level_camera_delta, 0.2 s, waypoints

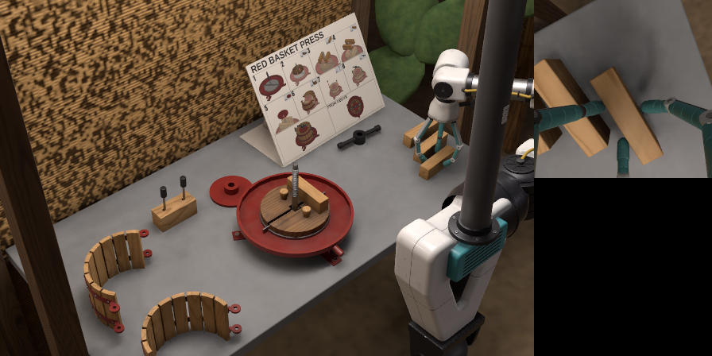R 445 1386 1645, 0 100 0, -27 0 -96, 50, tips 0 -32 200, 27 16 200, -27 16 200. Base. Camera 1422, -1 66 75, 100 1 0

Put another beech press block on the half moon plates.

R500500500500500500478t500512500i490494500m509494500 B500500500
